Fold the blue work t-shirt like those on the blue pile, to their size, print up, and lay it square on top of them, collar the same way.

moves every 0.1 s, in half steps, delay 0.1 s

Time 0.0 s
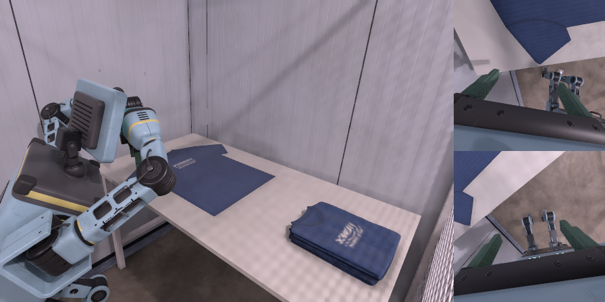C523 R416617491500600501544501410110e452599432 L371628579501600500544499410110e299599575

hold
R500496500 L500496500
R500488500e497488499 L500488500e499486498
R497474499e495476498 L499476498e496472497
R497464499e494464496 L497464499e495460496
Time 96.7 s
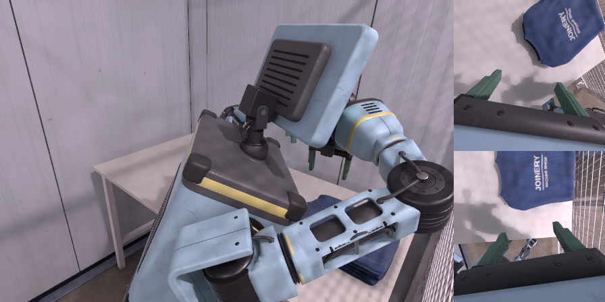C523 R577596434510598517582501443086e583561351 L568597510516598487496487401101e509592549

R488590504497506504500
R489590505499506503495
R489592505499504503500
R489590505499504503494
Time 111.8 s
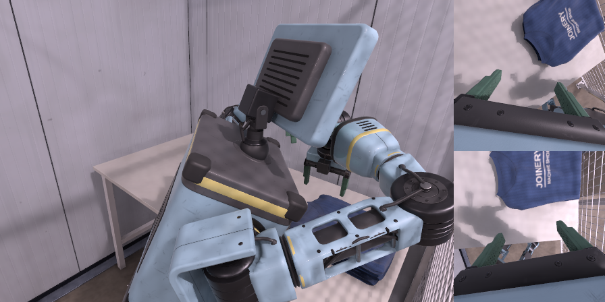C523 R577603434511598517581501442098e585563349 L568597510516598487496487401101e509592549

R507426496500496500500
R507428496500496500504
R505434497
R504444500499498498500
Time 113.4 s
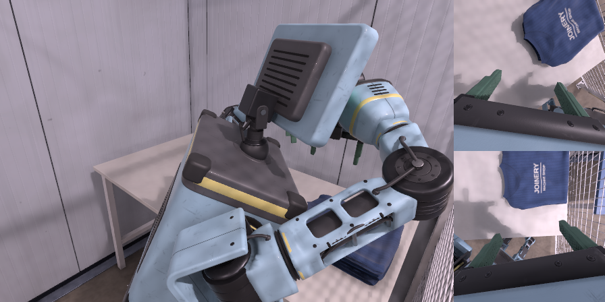C523 R579581433511598518584500445107e580554351 L568597510516598487496487401101e509592549

done
